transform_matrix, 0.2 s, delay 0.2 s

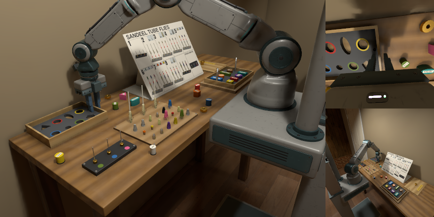R 631 277 30, 0 0 -100, -4 -100 0, 22. Base. Camera -131 835 480, 54 -71 -46, -80 -60 -3
matrix: 0.999 -0.038 0.001 0.631 -0.038 -0.999 0.000 0.277 0.001 0.000 -1.000 0.030; gripper: 0.022
base: 0.000 0.000 0.000

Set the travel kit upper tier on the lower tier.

matrix: 0.999 -0.038 0.001 0.632 -0.038 -0.999 0.000 0.277 0.001 0.000 -1.000 0.030; gripper: 0.000
